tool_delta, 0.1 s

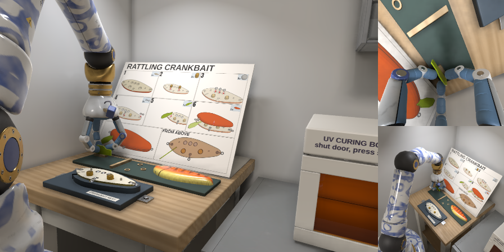R -227 206 724, 0 100 -1, -100 0 -4, 18, tips 0 -17 132, 15 9 133, -15 9 133. Camera 229, 1 18 98, 100 -4 0

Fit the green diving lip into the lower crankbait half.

R500500502500500500499t500500500i500500500m500500500
